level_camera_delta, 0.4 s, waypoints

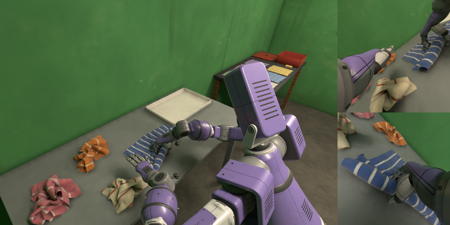R -1 840 835, 0 100 0, -95 0 32, 56, tips 15 11 124, 21 83 125, 4 82 125, -13 84 122. L -89 780 624, -26 91 33, 57 42 -71, 29, tips 55 -104 74, 27 -143 97, 5 -153 102, -17 -145 97. Base. Camera 1702, 3 56 83, 100 -5 0

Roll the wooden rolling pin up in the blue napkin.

R500500500500500500488t500506501i500494500m500496500r500494499 L500500500i500501501m500500500r500500500 B500500500
